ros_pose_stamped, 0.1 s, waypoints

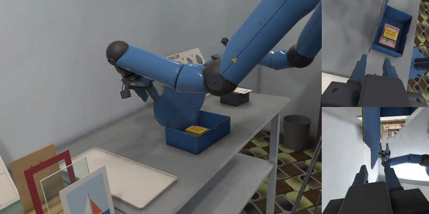R 594 -167 258, 22 96 -17, -97 19 -18, 40. L 613 199 231, 4 -59 -81, -99 -11 4, 40. Base. Camera -58 918 535, 62 -71 -33, -77 -63 -8
right_pose: {position: {x: 0.5942, y: -0.1665, z: 0.2585}, orientation: {x: -0.529, y: 0.551, z: 0.357, w: 0.538}}
right_gripper: {position: 0.0397}
left_pose: {position: {x: 0.6127, y: 0.1994, z: 0.2310}, orientation: {x: 0.713, y: -0.629, z: 0.220, w: 0.221}}
left_gripper: {position: 0.0398}
base: {forward: 0.0000, left: 0.0000, turn_left: 0.000}

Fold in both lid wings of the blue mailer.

right_pose: {position: {x: 0.6043, y: -0.1617, z: 0.2631}, orientation: {x: -0.482, y: 0.559, z: 0.401, w: 0.544}}
left_pose: {position: {x: 0.6236, y: 0.1916, z: 0.2361}, orientation: {x: 0.686, y: -0.654, z: 0.223, w: 0.229}}
base: {forward: -0.0006, left: 0.0003, turn_left: 0.000}
